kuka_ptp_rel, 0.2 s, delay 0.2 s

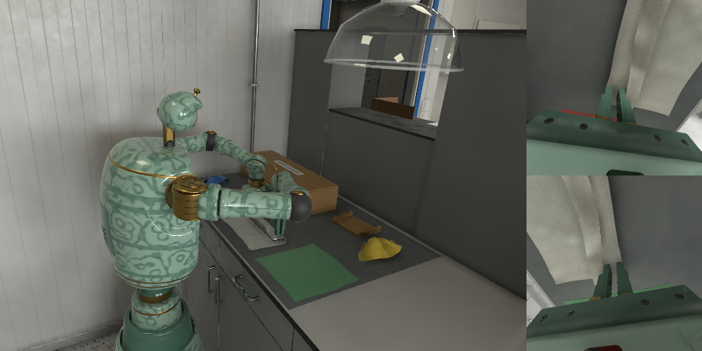R joints 96 30 -96 103 -124 101 -49, 466 -110 938, 0 -1 -100, 100 1 0, 10. L joints 99 29 -100 102 -121 96 -45, 468 102 938, 1 -1 -100, -100 -2 -1, 10. Torso joints 317. Base. Camera -233 -1199 1644, 46 82 -34, 88 -47 5

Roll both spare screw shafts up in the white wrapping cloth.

R: PTP_REL {A1 -0.02, A2 0.47, A3 0.02, A4 1.52, A5 -0.26, A6 0.11, A7 1.01}
R: GRIP(10.3)
L: PTP_REL {A1 0.02, A2 0.31, A3 0.02, A4 1.48, A5 -0.30, A6 0.09, A7 1.14}
